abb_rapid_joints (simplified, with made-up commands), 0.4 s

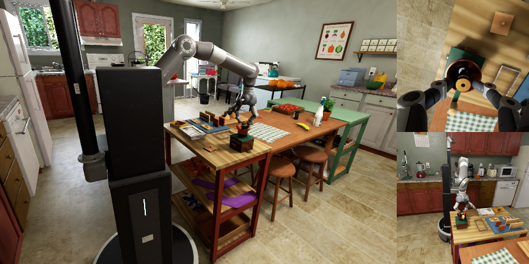R joints 74 40 -21 74 -9 81 -143, 94 -649 983, 0 0 -100, 91 41 0, 37, tips 0 -31 176, 30 124 157, 0 29 178, -30 124 157. Torso joints 709. Base. Camera -796 77 1362, 83 -40 -38, -42 -91 3
MoveAbsJ [73.8,39.9,-21.1,74.2,-8.9,80.9,-143.0], v10, fine, tool0;
g_MoveTo 37.2;
Set_thumb [0.0,-31.2,175.7];
Set_index [30.3,124.2,156.7];
Set_middle [0.0,29.3,178.2];
Set_ring [-30.3,124.1,157.3];
Set_torso [708.9];
Set_base [0.0,0.0,0.0];

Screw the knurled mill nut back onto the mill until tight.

MoveAbsJ [73.8,40.0,-21.3,74.1,-8.7,81.0,-142.6], v10, fine, tool0;
g_MoveTo 28.8;
Set_thumb [0.0,-26.7,175.8];
Set_index [30.3,124.0,157.1];
Set_middle [0.0,24.3,178.2];
Set_ring [-30.3,124.3,157.1];
